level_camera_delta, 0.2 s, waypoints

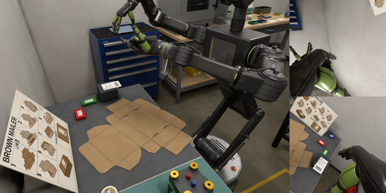R -111 279 1081, 0 100 0, -88 0 -47, 96, tips 15 -12 123, 21 106 124, 4 106 125, -13 107 122, -28 104 102. L -68 205 722, -74 -68 0, 49 -54 -68, 72, tips 15 12 123, 16 -105 124, 6 -43 74, -10 -40 66, -21 -39 60. Base. Camera 687, -2 56 83, 100 3 0

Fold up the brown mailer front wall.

R500500500500500500500 L496563437580473463499t500500500i500500500m500500500r500500500l500500500 B500500500
